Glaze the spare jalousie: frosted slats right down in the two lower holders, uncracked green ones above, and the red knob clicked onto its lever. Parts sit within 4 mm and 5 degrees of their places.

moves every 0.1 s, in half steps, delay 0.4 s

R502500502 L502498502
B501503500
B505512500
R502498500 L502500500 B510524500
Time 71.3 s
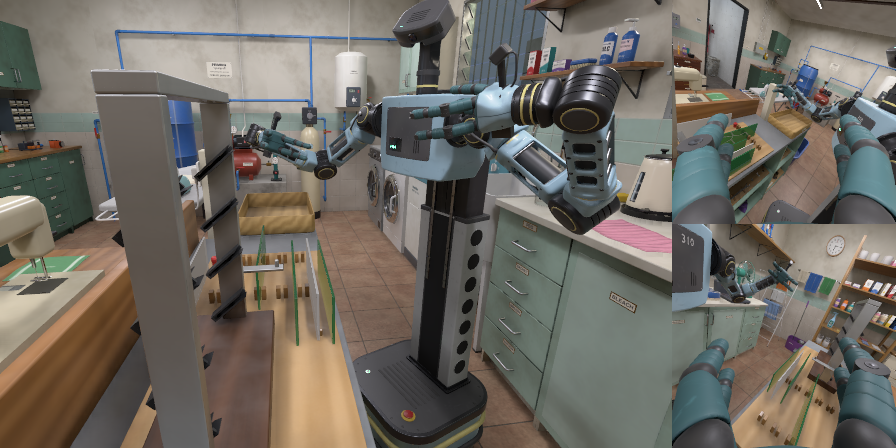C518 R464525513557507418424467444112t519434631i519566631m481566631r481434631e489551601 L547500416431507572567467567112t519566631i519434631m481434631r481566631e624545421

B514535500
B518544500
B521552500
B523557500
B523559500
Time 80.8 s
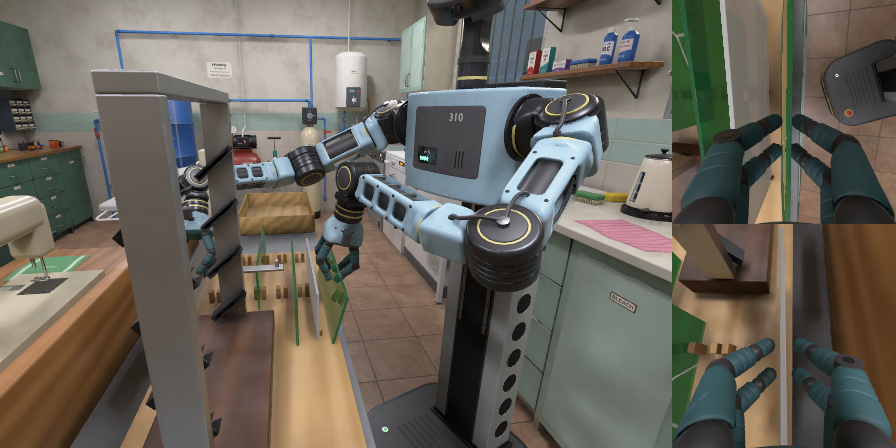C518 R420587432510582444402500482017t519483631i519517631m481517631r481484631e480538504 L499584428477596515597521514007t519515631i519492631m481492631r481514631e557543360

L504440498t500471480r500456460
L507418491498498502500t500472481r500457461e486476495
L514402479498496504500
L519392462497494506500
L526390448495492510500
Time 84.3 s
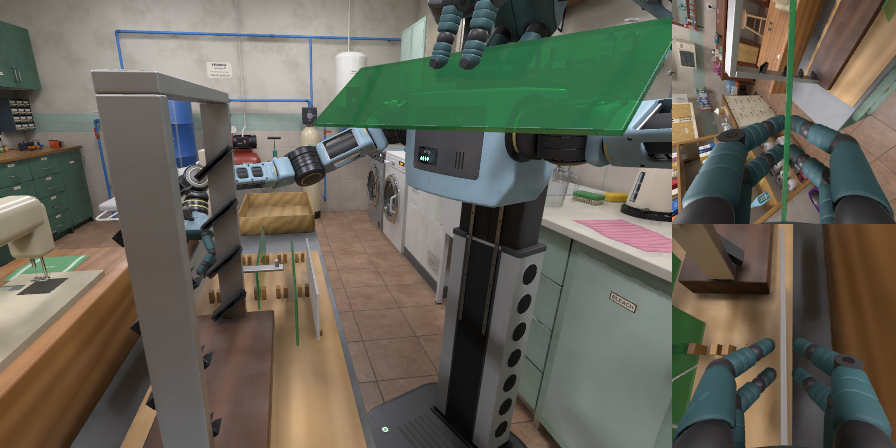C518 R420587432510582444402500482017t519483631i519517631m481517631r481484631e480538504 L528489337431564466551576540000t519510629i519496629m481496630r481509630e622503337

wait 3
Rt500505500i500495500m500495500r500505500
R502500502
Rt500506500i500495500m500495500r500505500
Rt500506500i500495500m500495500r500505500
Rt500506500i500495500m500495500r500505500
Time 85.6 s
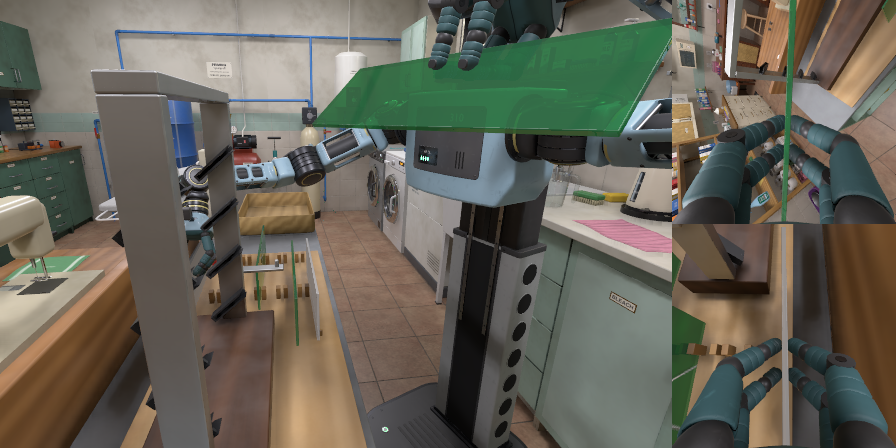C518 R420587432510582444402500482002t519492632i519510632m481510632r481491631e480538504 L528489337431564466551576540000t519510629i519496629m481496630r481509630e622503337

R504434504t500532475i500454456m500455456r500543457
R509412511t500531476i500455457m500456457r500543458e490474525
R522396526498500504500r500542459e492476553
R538390543499498508500t500530477
R557398559497498512500
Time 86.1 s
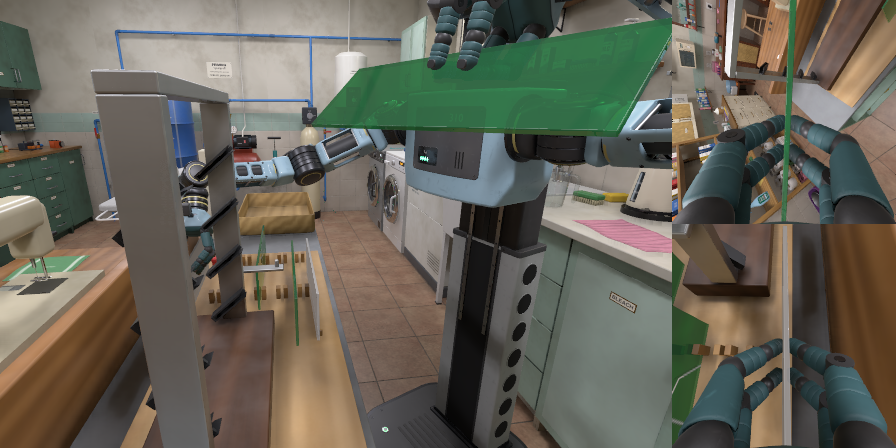C518 R420582432510582444402500483000t519495630i519509631m481508631r481494630e479537506 L528489337431564467551576540000t519510629i519496629m481496629r481509630e622503337

R572408568497498516500
R586422571498498518500
R596430568498496522500
R605436553496496524500
R613442534496496526500
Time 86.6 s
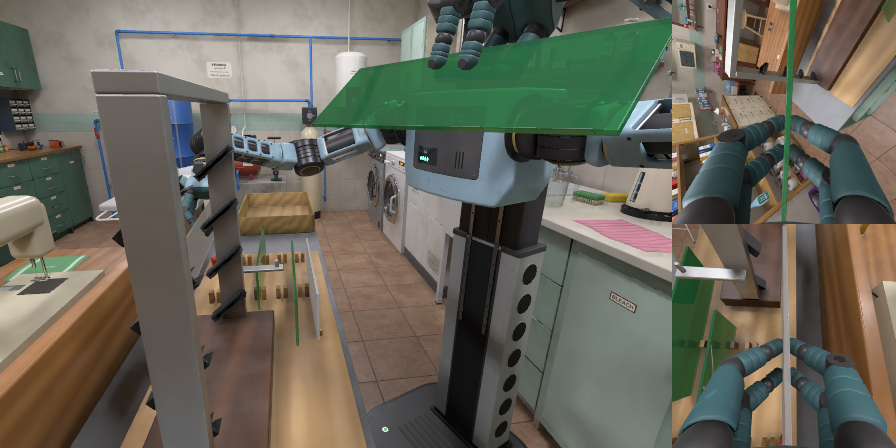C518 R429559441503582443402492483000t519495630i519508631m481508631r481494630e481533524 L528489338431564467551576540000t518510629i519496629m481496629r481509630e622503337

R614448498496496526500 L504498502
R611456464496496526500
R598462431496496524500
R589468410496498522500
R577474397496498520500
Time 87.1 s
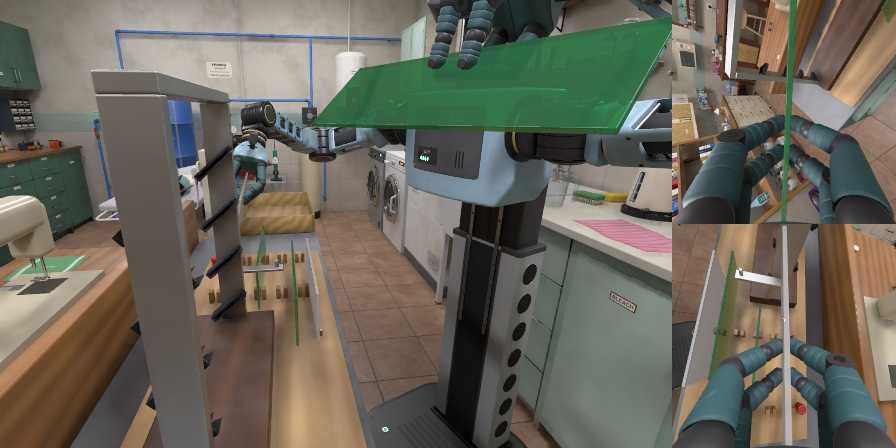C518 R451546451487580441406472482000t519495630i519508631m481508631r481494630e491526548 L528489338431564466551576540000t518510629i519496629m481496629r481509630e622503337

R573480391494500521500
R569484390494500521500e459530375 Lm500541457r500456459
R569488388494500521500e469522368
R566492386494500519500e478516365
R565498386494502519500e490512364
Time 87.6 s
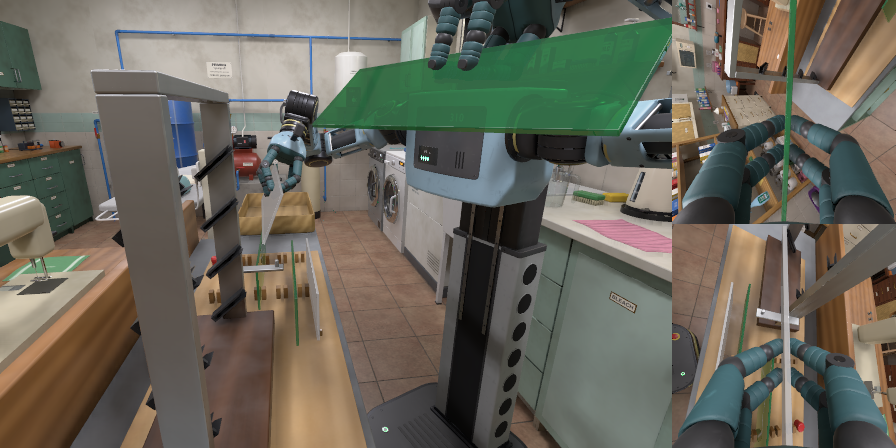C518 R470540430474575440413455481000t519495630i519508631m481508631r481494630e483532532 L528489337431564466551576540000t518510629i519496629m481496629r481509630e622503337

R565502388492502521500e503508367
R565506388492502523500e513504372
R565512388492502523500e524502378
R561520388492502523500e532500385 L503496506498502502500
R549534389492504523500t500529479m500456457e539502398
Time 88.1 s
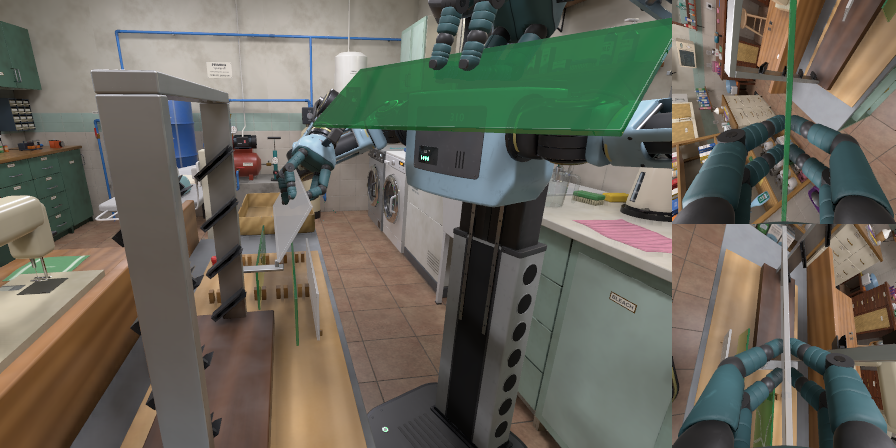C518 R484539404462568437421441485000t519495630i519508631m481508631r481494630e479536501 L528489337431564466551576540000t518510629i519496629m481496629r481509630e622503337

R533546393490504523500e543506414
R504562403492504521500e539510438
R477576420493502517500e531514461
R449582442495500512500
R437580463497500508500
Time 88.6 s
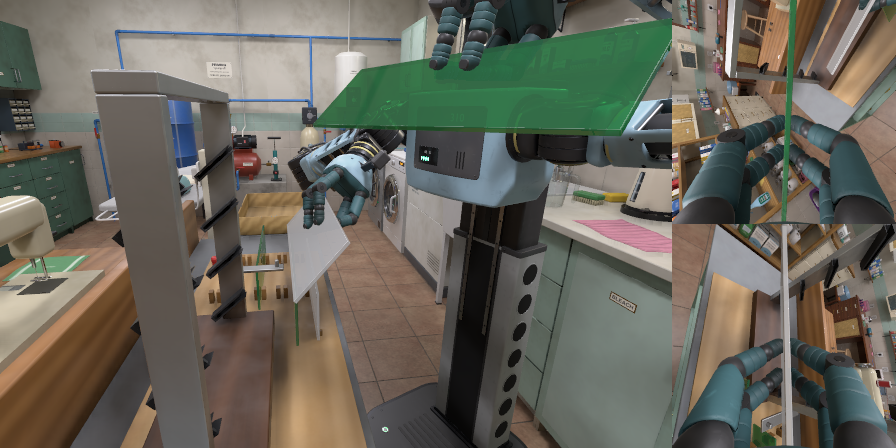C518 R495544377449556435432427491000t519495630i519508631m481508631r481494630e486536476 L528489337430563467550577540000t518510629i519496629m481496629r481509630e622503337

R440564481
R453544494
R472524500
hold
hold
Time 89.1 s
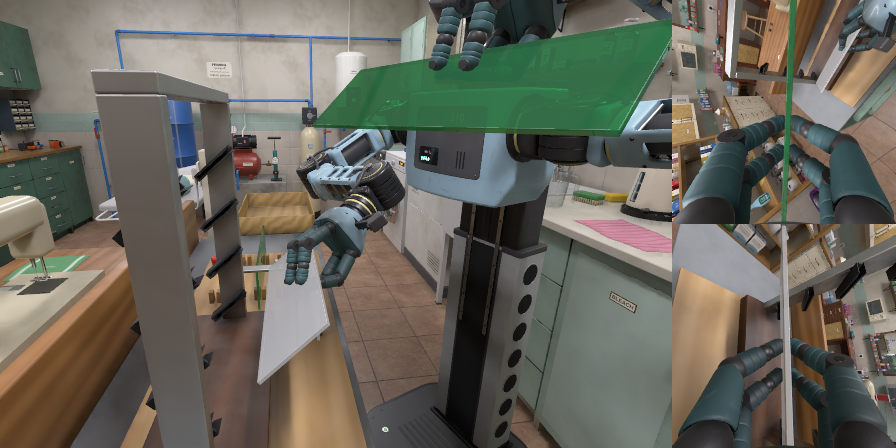C518 R486561363443549434439421494000t519495630i519508631m481508631r481494630e491539471 L528489337430563467550577539000t518510629i519496629m481496629r481509630e622503337

hold
hold
hold
hold
R501496506
R499498508
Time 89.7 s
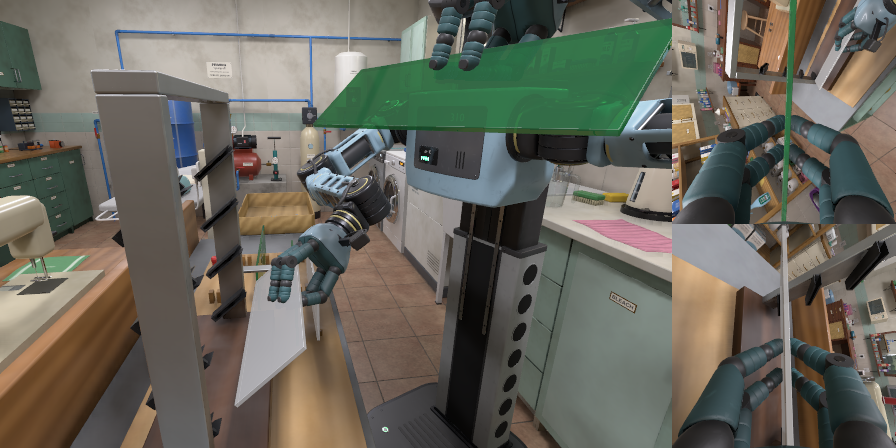C518 R482564362443549434439421494000t519495630i519508631m481508631r481494630e491540472 L528489337430563467550577539000t518510629i519496629m481496629r481509630e622503337

hold
hold
hold
R494504501500500504500
R486512497
R480518498502498504500
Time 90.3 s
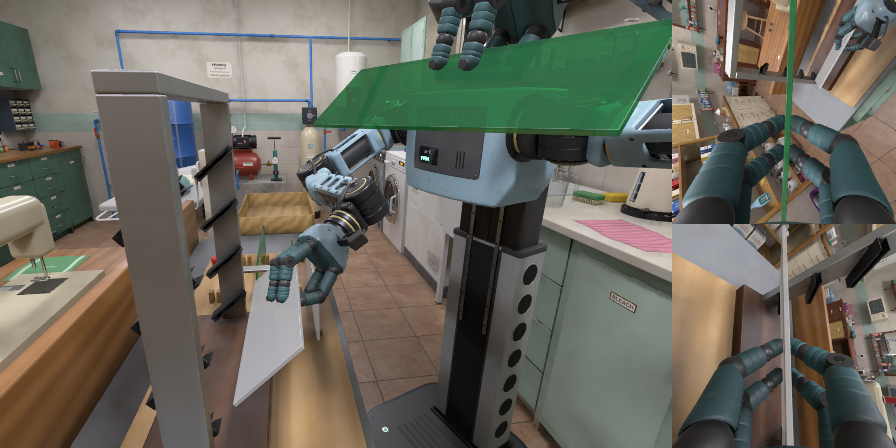C518 R482564363443549434439421494000t519495630i519508631m481508631r481494630e490541473 L528489337430563467550577539000t518510629i519496629m481496629r481509630e622503337

R480518498502498504500i500455456m500456456
R478518500
R480516500e500496498
R476520500e498496498
R470524499
R460530497
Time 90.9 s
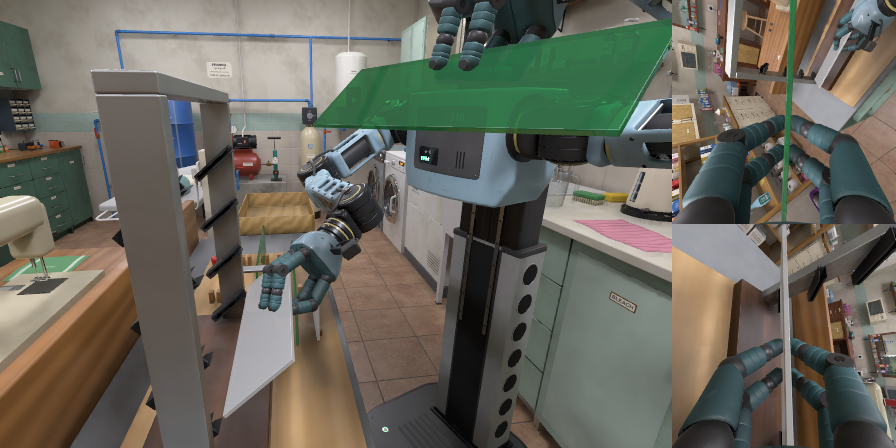C518 R478568362442548434441420493000t519495630i519508631m481508631r481494630e491541472 L528489337430563467550577539000t518510629i519496629m481496629r481509630e622503337

R454534498
R454534498 Lt500474485r500456458
R460532499
R472522500
R482514502
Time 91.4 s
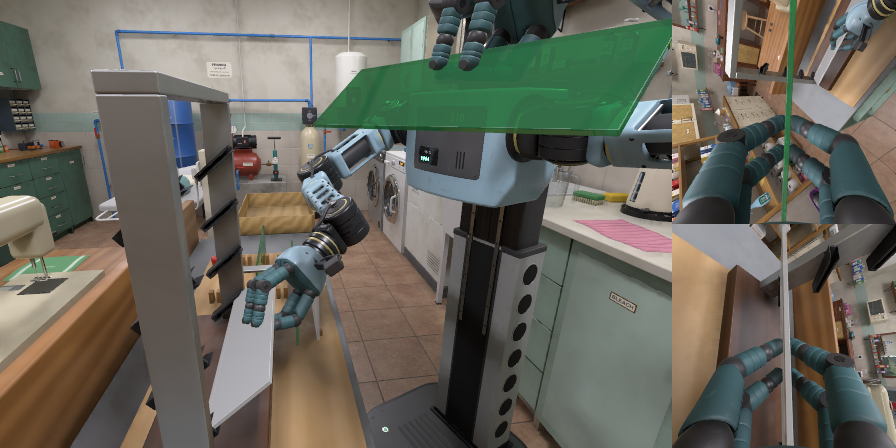C518 R470574360442548434441419493000t519495630i519508631m481507631r481494630e491541472 L528489337430563467550577539000t518510629i519496629m481496629r481509630e622503337

R492504503t500528480r500542458
hold
hold
hold
R500498502t500522486i500462469m500462469r500536471
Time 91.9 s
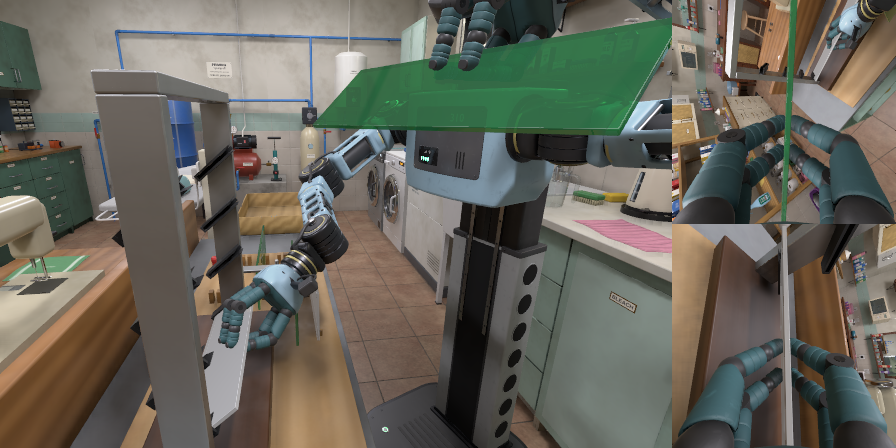C518 R463581359442548434441419493000t519495630i519508631m481507631r481494630e492542472 L528489337430563467550577539000t518511629i519497629m481496629r481509630e622503337

Rt500508496i500485492m500485492r500514492
R502496504t500499500i500501500m500501500r500499500
R504494504t500497500i500503500m500503500r500497500
R514486505t500496500i500505500m500505500r500496500
R529474508t500494500i500506500m500506500r500494500
R547460512t500493500i500504500r500494499e492490505
R558448521500502498500t500496501m500503500r500496500 Li500539463m500541456r500456457
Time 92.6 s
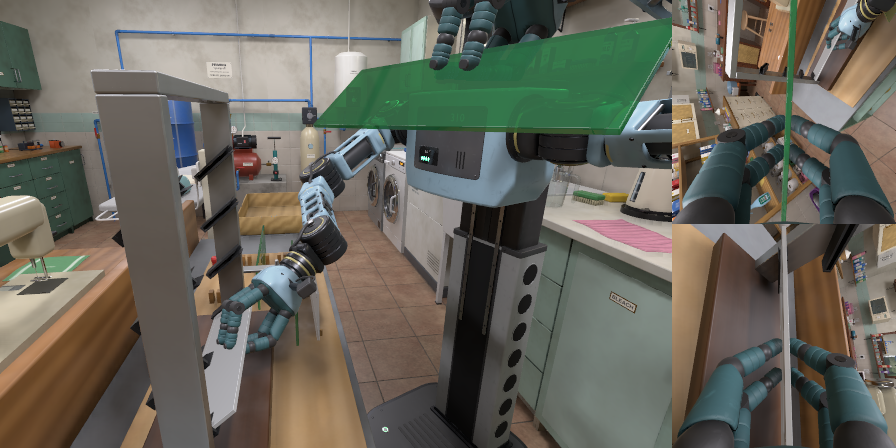C518 R463581359442548434441419493003t519492631i519510631m481510631r481491631e492542472 L528489337430563467550577539000t518511629i519497629m481496629r481509630e622503337

R564438541503502490500r500499500 L502496504
R564434563508504481500
R554436588514504473500e466486545
R541440605515506469500e464482551
R530448616517506466500
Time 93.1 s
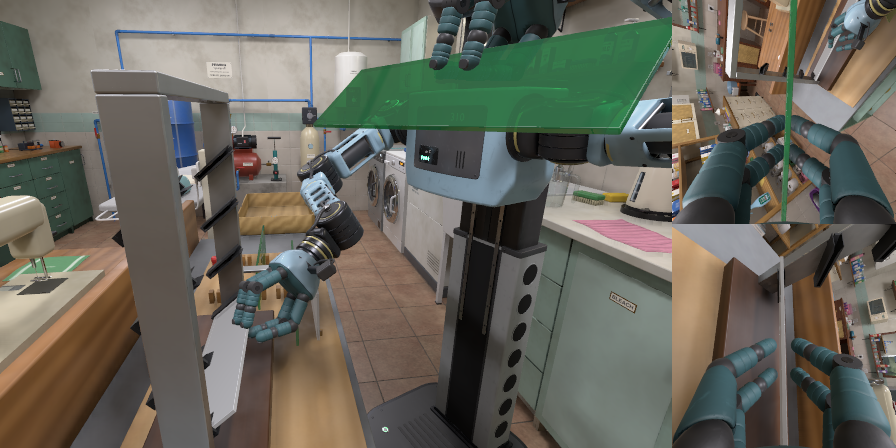C518 R473572363442550435440420493015t519485631i519515631m481515631r481485631e490541474 L528489337430563467550577539000t518511629i519497629m481496629r481509630e623503337

R522456621519506464500
R517464623519506462500 L502496504500498500500
R515470625519506462500
R513482627519506462500e483492582
R509494628519506462500
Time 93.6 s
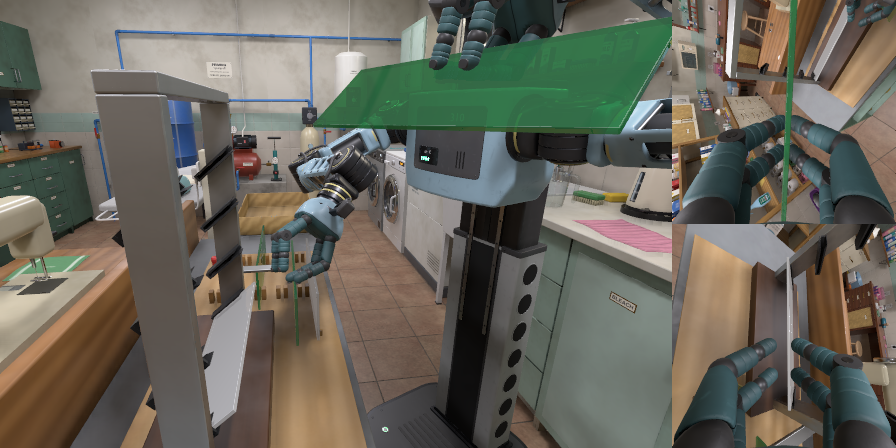C518 R483560385454568443423438487014t519485631i519515631m481515631r481485631e482538487 L528489337430563467550577539000t518511629i519497629m481496629r481509630e623503337

R509510628519508462500
R508526622519508462500
R509546606517506466500
R507560586516504473500
R505560556510502481500
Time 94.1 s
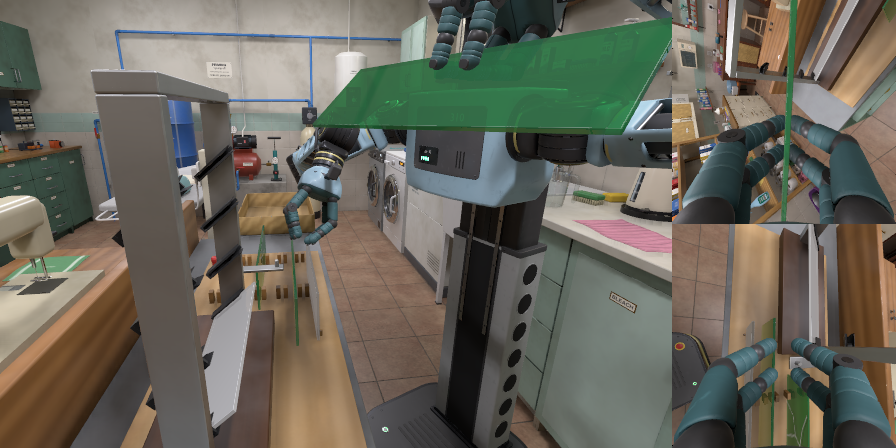C518 R486557413475585455408465485014t519485631i519515631m481515631r481485631e479537507 L528489337430563466550577540000t518511629i519497629m481496629r481509630e622503337

R503550530
R501530512
hold
hold
hold
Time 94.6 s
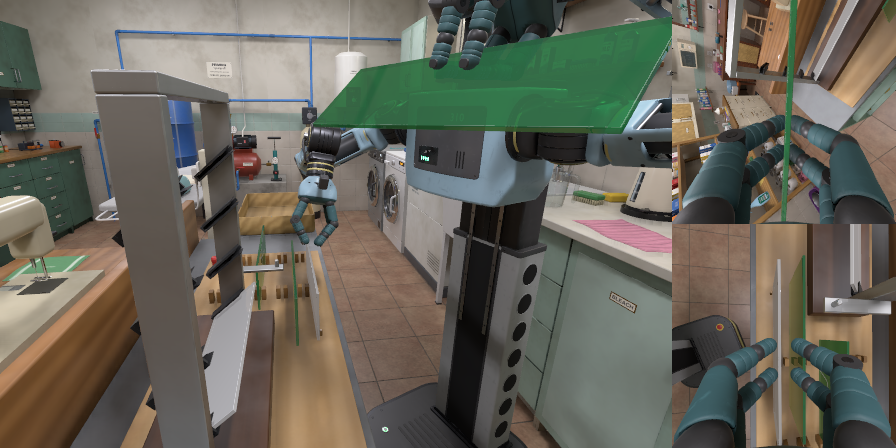C518 R488568430490592463402484485014t519485631i519515631m481515631r481485631e483540523 L528489338430563466550577540000t518511629i519497629m481496629r481509630e622503337

R502512504500502500500
R502524504
R502534504
R500534502502500500500
R500536502
R502536502500500500500
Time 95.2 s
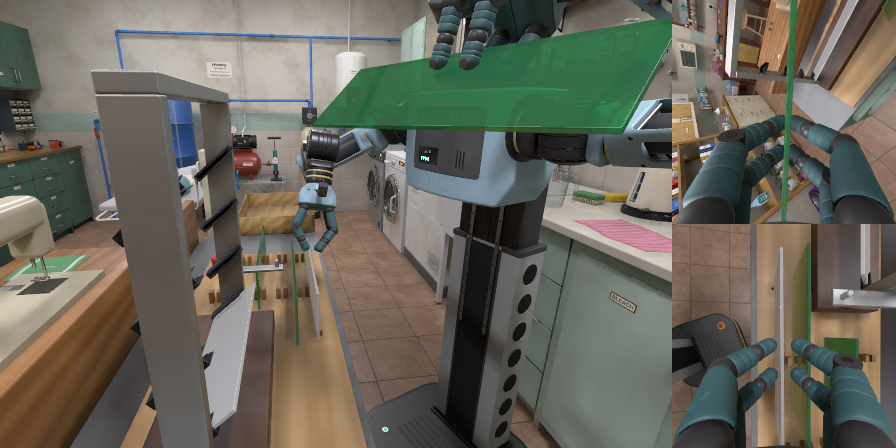C518 R488571430490593464402484486014t519485631i519515631m481515631r481485631e484541524 L528489337430563466550577540000t518511629i519497629m481496629r481509630e622503337

R502536504
R504536504
R510532505
R514526505
R512516505
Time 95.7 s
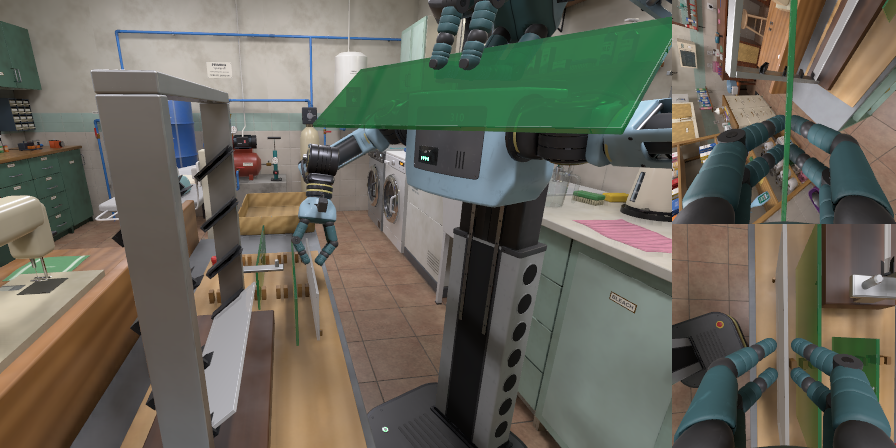C518 R488579430491593465402485486014t519485631i519515631m481515631r481485631e486543525 L528489337430563466550577540000t518511629i519497629m481496629r481509630e622503337

hold
hold
hold
hold
hold
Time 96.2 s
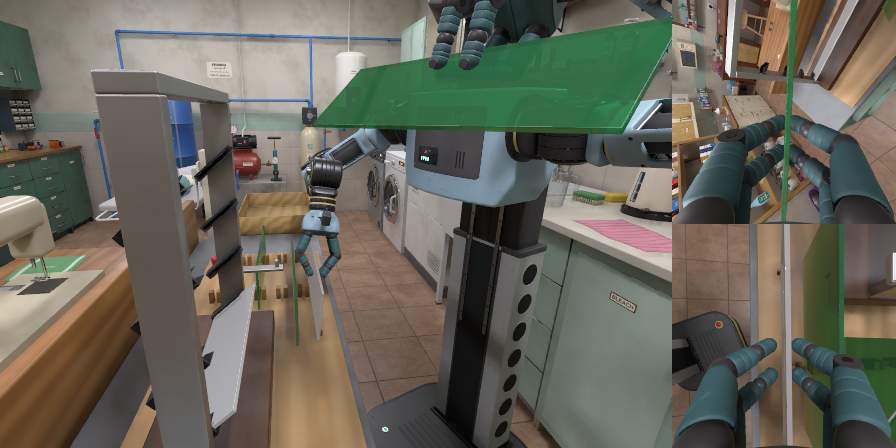C518 R490586431490593464402485486015t519485631i519515631m481515631r481485631e488545526 L528489337430563466550577540000t518511629i519497629m481496629r481509630e622503337

R500500502i500495500m500495500r500505500
R500502502
hold
Rt500501500i500495500m500495500r500499500
Ri500495500m500495500
Ri500495500m500495500
Rt500501500i500497500m500497500r500501500
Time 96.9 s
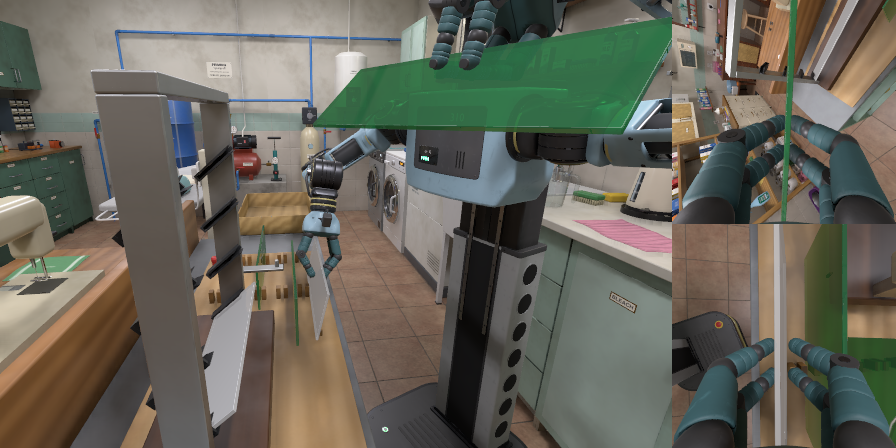C518 R490586431491593464402485486011t519485631i519511631m481511631r481489631e488545526 L528489337430563466550577540000t518511629i519497629m481496629r481509630e622503337

R502496504t500515494i500481490m500481490r500522490
R502482504t500527484i500466473m500466473r500539474
R500462502t500534476i500459459m500458457r500546459e487484493
R502436498t500531478
R503416492498500504500m500459459r500544460
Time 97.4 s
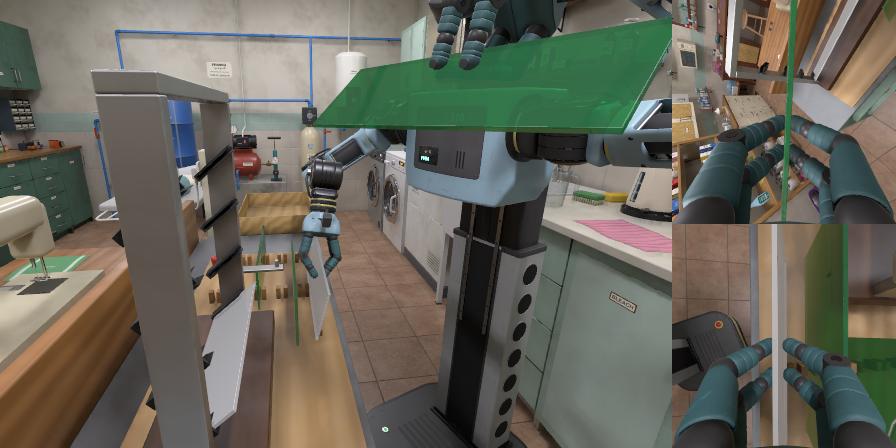C518 R490586431491593464402485486002t519487631i519505630m481506631r481488631e488545526 L528489337430563466550577540000t518511629i519497629m481496629r481509630e622503337

R508400471497500512500t500530479
R511394447496500520500
R517398422496500528500 Lt500475486m500542455r500456456
R520406410495502533500
R524416402493502535500
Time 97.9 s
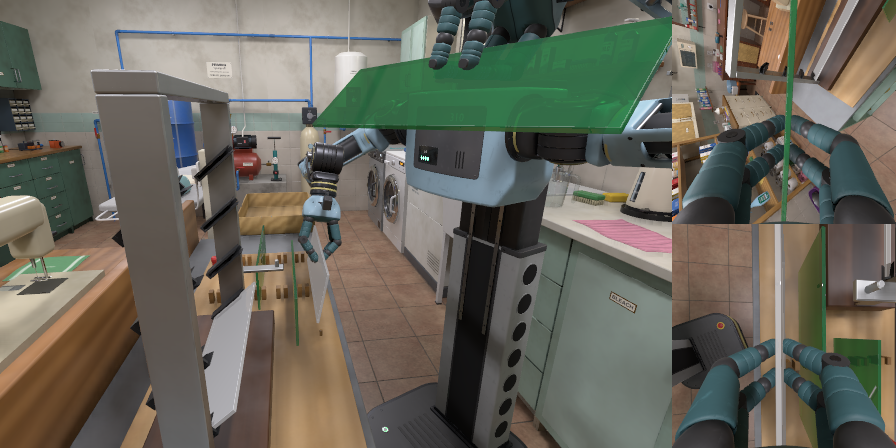C518 R490570428487592464403480486000t519490630i519504630m481504630r481490630e484542522 L528489338430563466550577540000t518511629i519497629m481496629r481509630e622503337

R525422397493500535500e499454366
R523428396493500537500e507446371
R521434394491500537500e518442380
R513442389491500539500e528440387
R504448383491500539500
